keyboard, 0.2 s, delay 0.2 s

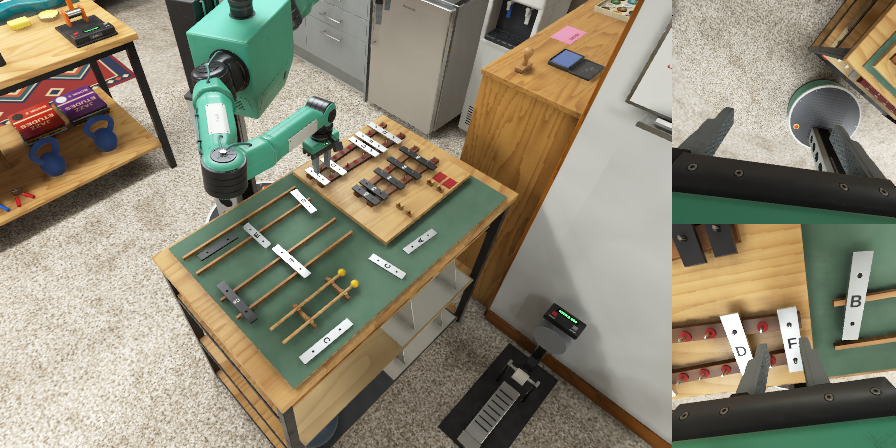R -46 960 1069, 0 100 1, -72 1 -69, 34. L 171 744 1655, 0 100 0, -33 0 -94, 110. Base. Camera 1054, 0 76 65, 100 0 0

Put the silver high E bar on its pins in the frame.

R> a36 s45 q1
